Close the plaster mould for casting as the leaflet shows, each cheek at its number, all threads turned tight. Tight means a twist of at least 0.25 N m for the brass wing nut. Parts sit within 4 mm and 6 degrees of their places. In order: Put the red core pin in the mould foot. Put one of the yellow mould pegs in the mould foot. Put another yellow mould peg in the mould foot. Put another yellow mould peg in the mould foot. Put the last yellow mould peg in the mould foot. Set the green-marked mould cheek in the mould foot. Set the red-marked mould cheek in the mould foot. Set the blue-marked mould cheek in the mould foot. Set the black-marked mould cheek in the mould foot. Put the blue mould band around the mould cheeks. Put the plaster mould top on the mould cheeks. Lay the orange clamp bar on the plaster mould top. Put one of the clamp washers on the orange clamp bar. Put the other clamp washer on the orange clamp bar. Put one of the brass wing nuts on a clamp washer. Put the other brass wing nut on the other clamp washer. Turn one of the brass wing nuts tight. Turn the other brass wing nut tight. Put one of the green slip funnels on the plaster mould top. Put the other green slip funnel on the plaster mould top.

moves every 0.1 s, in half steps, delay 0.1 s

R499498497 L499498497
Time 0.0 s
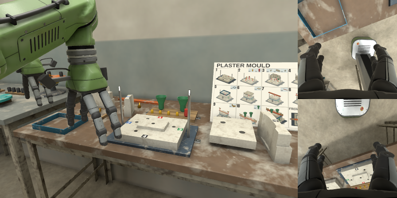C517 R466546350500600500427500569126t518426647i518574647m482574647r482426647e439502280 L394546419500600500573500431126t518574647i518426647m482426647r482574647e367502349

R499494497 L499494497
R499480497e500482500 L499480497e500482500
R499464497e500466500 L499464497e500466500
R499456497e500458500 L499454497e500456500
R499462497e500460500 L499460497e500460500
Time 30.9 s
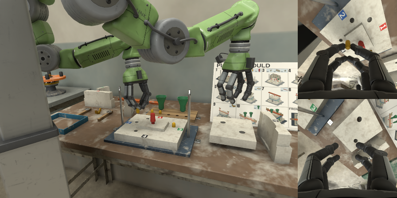C517 R573547401500600500589500546043t518470647i518530646m482529647r482471647e509499361 L489559419508598481592500539009t518514647i518488647m482494646r482506646e408509426

L482518473499570502500
L484518479500570500500
L487518482500570500500
L488518483498572499500
L489518486498572499500
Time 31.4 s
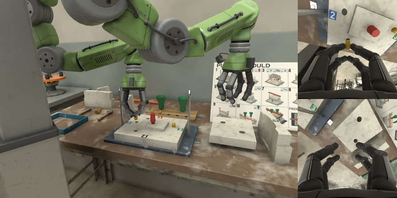C517 R573547401500600500589500546043t518470647i518530646m482529647r482471647e509499361 L485564413495598480597500475009t518514647i518488647m482494646r482506646e412511427

L489518490500570500500
L491518491500566500500
L492520494500558500500
L494518495500546500500
L495518497500532500500
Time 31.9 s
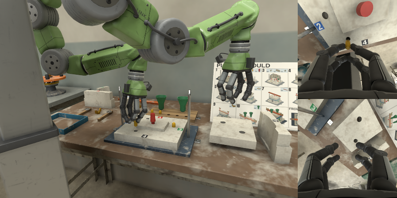C517 R573547401500600500589500546043t518470647i518530646m482529647r482471647e509499361 L483569412485598486569500427009t518514647i518488647m482494646r482506646e416514428

L496514498500520500500t500495498i500507497m500504498r500496498
Lt500496499i500506498m500503499r500497499
hold
hold
L498504499497498501500t500495498
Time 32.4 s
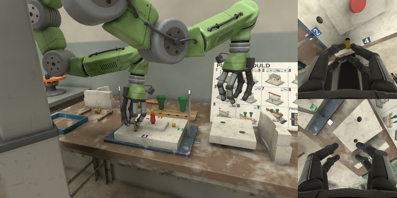C517 R573547401500600500589500546043t518470647i518530646m482529647r482471647e509499361 L483571412483598487562500422010t518514647i518488647m482493646r482507646e417514428

L497512501495498502500
L497516501
L498516499
L499518497
L498520499
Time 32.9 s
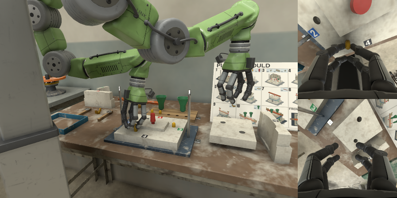C517 R573547401500600500589500546043t518470647i518530646m482529647r482471647e509499361 L483575412482597485563499422010t518514647i518488647m482493646r482507646e417515428

Le496518500
L498502499
hold
L498500499
Lt500497499i500505498m500503499r500497499
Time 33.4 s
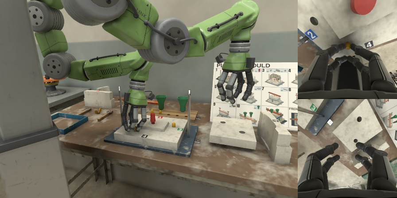C517 R573547401500600500589500546043t518470647i518530646m482529647r482471647e509499361 L482577412483597485563499422010t518514647i518488647m482493646r482507646e417517428

Lt500499500i500502500m500501500r500499500
Lt500501500i500499500m500499500r500501500
Lt500501500m500499500r500501500
Lt500502500i500498500m500498500r500502500
Lt500502500i500497500m500497500r500503500
Lt500505500i500493500m500492500r500508500
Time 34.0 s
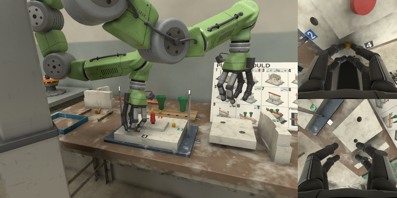C517 R573547401500600500589500546043t518470647i518530646m482529647r482471647e509499361 L483577412483597485563499422014t518516647i518486647m482492646r482508646e417517428

Lt500504499i500493499m500490500r500510500
Lt500502499
Li500499499
L498496499t500499500i500501500
L498484499
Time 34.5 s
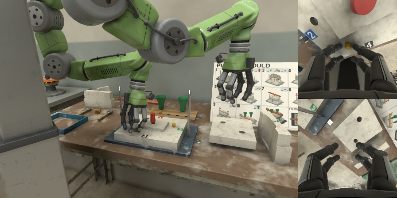C517 R573547401500600500589500546043t518470647i518530646m482529647r482471647e509499361 L482577412483597485563499422024t518520646i518480646m482482646r482518646e417517428

L497472501t500501500i500499500m500498500r500502500
L500466504500490500500i500499500
L504466511500478500500
L507470521500462500500
L509476531500448500500e494498490
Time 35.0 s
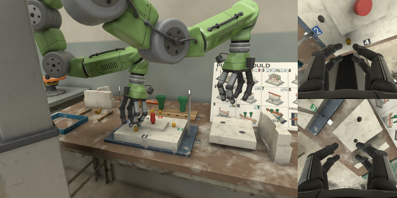C517 R573547401500600500589500546043t518470647i518530646m482529647r482471647e509499361 L483569413485597483571499429025t518520646i518480646m482480646r482520646e416515427

L512482538500438500500e492500489
L512486542502432501500e493498487
L513488545502430501500e493496487
L515490546503430499500e496496487
L517490547501430498500e497498487
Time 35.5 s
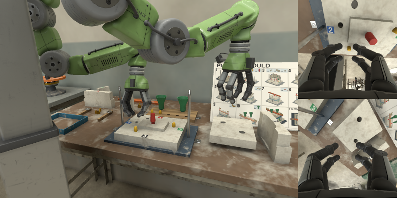C517 R573547401500600500589500546043t518470647i518530646m482529647r482471647e509500361 L487565424496597477598499481025t518520646i518480646m482480646r482520646e414514424

L516494548500430500500e501500489
L516498548502430501500
L518502545502432501500
L517506542503430499500
L516508539503430499500
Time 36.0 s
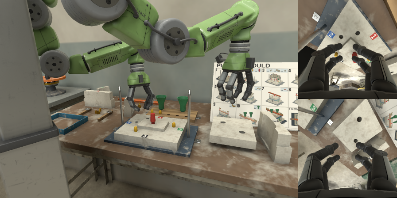C517 R573547401500600500589500546043t518470647i518530646m482529647r482471647e509500361 L493565437510597479590500544025t518520646i518480646m482480646r482520646e415514421

L515510537502432501500
L515512537500430500500
L515512537500430500500
L516512535502430501500
L518512536502432501500
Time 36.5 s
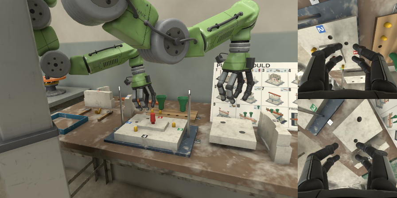C517 R573547401500600500589500546043t518470647i518530646m482529647r482471647e509500361 L498568447520598490546500589025t518520646i518480646m482480646r482520646e416515421

L518512536503430499500
L518512536501430498500
L518512536500430500500
L520510537500430500500
L520510537502430501500
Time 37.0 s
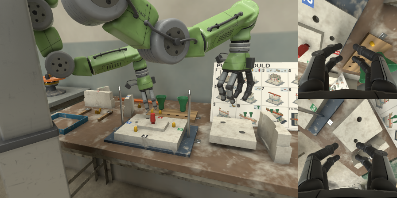C517 R573547401500600500589500546043t518470647i518530646m482529647r482471647e509500361 L503572458521598503484500599025t518520646i518480646m482480646r482520646e421515423

L520512537502430501500
L520512537500430500500
L522510536501430498500
L522510536501430498500
L520510537500430500500
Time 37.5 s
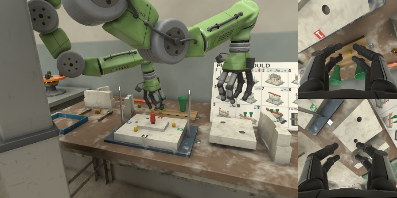C517 R573547401500600500589500546043t518470647i518530646m482529647r482471647e509500361 L509575468515598515428500569025t518520646i518480646m482480646r482520646e430515428

L520510537500430500500
L518508531500438500500
L514508525500448500500
L511506519500460500500
L506504514501474498500
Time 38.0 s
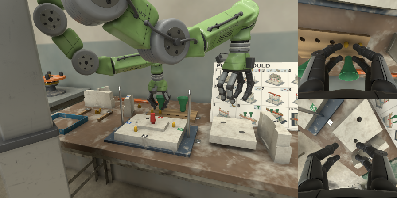C517 R573547401500600500589500546043t518470647i518530646m482529647r482471647e509500361 L514578476504598520402500521025t518520646i518480646m482480646r482520646e441514432

L501500507501486498500
hold
L498498499500500500500
hold
L498502499
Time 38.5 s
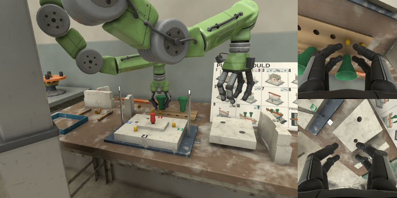C517 R573547401500600500589500546043t518470647i518530646m482529647r482471647e509500361 L514578478503598521401500512025t518520646i518480646m482480646r482520646e442514433

L498512499
L497522501t500498500i500502500m500502500r500498500
L497524501t500495500i500505500m500504500r500496500
L497522501500500500500m500504500r500496500
L498512499t500495500i500505500m500504500r500496500
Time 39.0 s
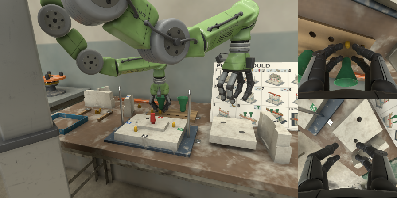C517 R573547401500600500589500546043t518470647i518530646m482529647r482471647e509500361 L514583478502598520401500512017t518516646i518483646m482483646r482517646e442515433

Lt500495500i500505500m500504500r500496500
Lt500495500i500505500m500504500r500496500
L498500499t500501500i500501500m500504500r500496500
Lt500501500m500504500r500496500
Li500500499m500504500r500496500
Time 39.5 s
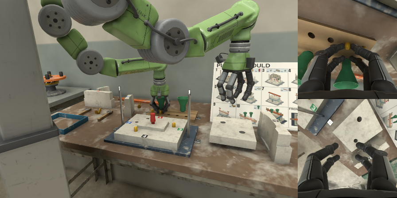C517 R573547401500600500589500546043t518470647i518530646m482529647r482471647e509500361 L514584478503598520401500512013t518514647i518486647m482488646r482512646e443515433

L498498499m500505500r500495500
L498486499m500505500r500495500
L498474499m500505500r500495500
L497466496t500497499i500503499m500502499r500498499e498500499
L496466489t500493497i500508497m500507496r500493496e496502496
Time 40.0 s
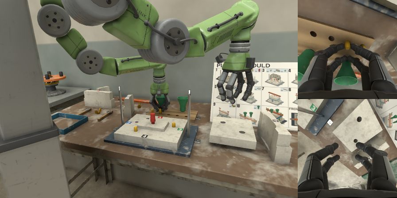C517 R573547401500600500589500546043t518470647i518530646m482529647r482471647e509500361 L514579478503598520401500512013t518514647i518486646m482493647r482507647e442514433

L489474468t500492497i500509497m500508496r500492496e485502490
L482482451t500494498e473500482
L474480445e465500480
L468474444
L462472438
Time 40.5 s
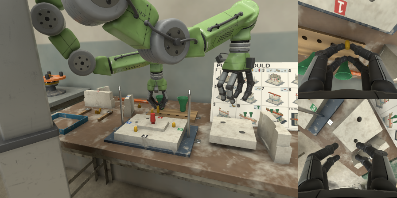C517 R573547401500600500589500546043t518470647i518530646m482529647r482471647e509500361 L509573466503598521401500512010t518512646i518487646m482494646r482506646e434515429

L459474435
L458486432
L459500435
L468508448
L479506465
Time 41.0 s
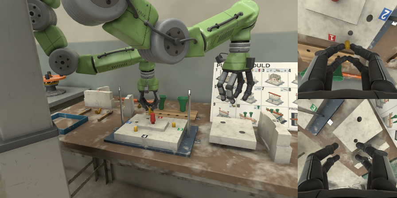C517 R573547401500600500589500546043t518470647i518530646m482529647r482471647e509500361 L499570450503598521401500512010t518512646i518487646m482494646r482506646e421513426

L489504481
hold
hold
hold
L498504499504500502500
